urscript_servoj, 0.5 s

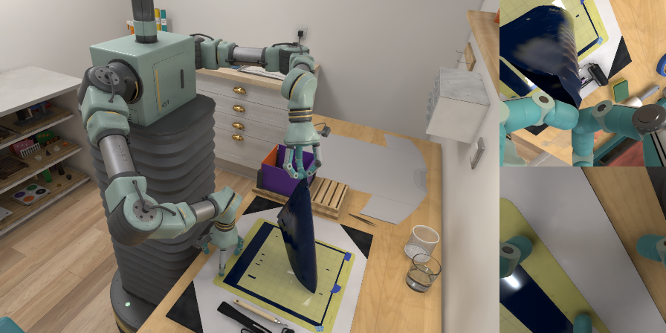R joints 56 38 -96 106 84 -88 -18, 375 -172 769, -5 0 -100, -47 88 3, 93, tips 0 -54 146, 49 28 146, -46 27 145. L joints 94 10 -89 85 106 -83 -81, 572 -85 1100, 28 -31 -91, 96 0 29, 0, tips 0 -2 132, 10 -6 129, -9 -5 133. Torso joints 450. Base. Camera 725 -817 1616, -32 77 -56, 91 42 5
servoj([0.9848, 0.6650, -1.6783, 1.8533, 1.4742, -1.5285, -0.3208]) # right
rq_move(88) # right
set_thumb([0.000, -0.054, 0.146]) # right
set_index([0.049, 0.028, 0.146]) # right
set_middle([-0.046, 0.027, 0.145]) # right
servoj([1.6483, 0.1714, -1.5548, 1.4859, 1.8518, -1.4507, -1.4181]) # left
rq_move(255) # left
set_thumb([0.000, -0.002, 0.132]) # left
set_index([0.010, -0.006, 0.129]) # left
set_middle([-0.009, -0.005, 0.133]) # left
set_torso([0.450])
set_base([0.000, 0.000, 0.0000])

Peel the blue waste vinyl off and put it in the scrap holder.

servoj([1.0342, 0.6805, -1.6859, 1.8964, 1.5602, -1.5713, -0.2925]) # right
rq_move(49) # right
set_thumb([0.000, -0.068, 0.146]) # right
set_index([0.059, 0.033, 0.147]) # right
set_middle([-0.058, 0.034, 0.147]) # right
servoj([1.7320, 0.2271, -1.5480, 1.5470, 1.9711, -1.5232, -1.3917]) # left
rq_move(242) # left
set_thumb([0.000, -0.016, 0.118]) # left
set_index([-0.003, 0.002, 0.117]) # left
set_middle([0.014, 0.008, 0.112]) # left
set_base([0.000, 0.000, 0.0002])
